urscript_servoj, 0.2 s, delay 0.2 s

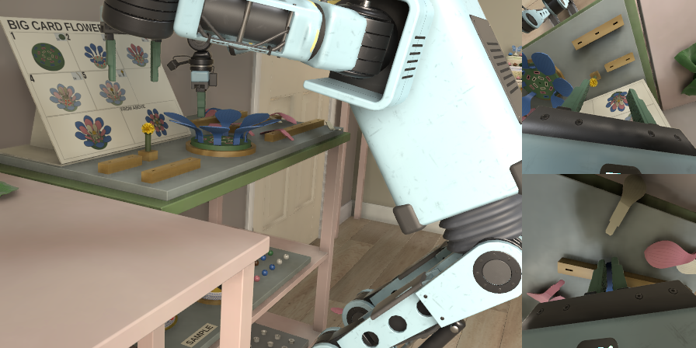R joints 128 19 -111 49 107 -82 -2, 677 -229 846, -3 -2 -100, 48 -88 1, 11. L joints 133 56 -83 107 -79 104 -165, 485 291 991, 0 0 -100, 61 79 0, 67. Torso joints 344. Base. Camera -219 1121 1085, 44 -86 -25, -88 -47 5
servoj([2.2286, 0.3348, -1.9444, 0.8477, 1.8661, -1.4238, -0.0352]) # right
rq_move(230) # right
servoj([2.3183, 0.9713, -1.4490, 1.8630, -1.3759, 1.8108, -2.8743]) # left
rq_move(99) # left
set_torso([0.344])
set_base([0.000, 0.000, 0.0000])

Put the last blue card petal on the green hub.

servoj([2.2797, 0.3319, -1.9743, 0.8487, 1.9109, -1.4477, -0.0432]) # right
rq_move(234) # right
set_base([0.000, 0.000, 0.0001])
